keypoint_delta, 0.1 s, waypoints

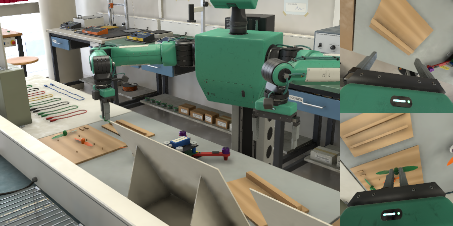R -277 568 1604, -1 100 -1, 54 0 -84, 15. L 294 510 1172, 0 100 0, -79 0 61, 110. Base. Camera 680, -1 33 94, 100 4 0

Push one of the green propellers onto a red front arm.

R610491486513500493489501513 L500499498501499503499500500 B500500500
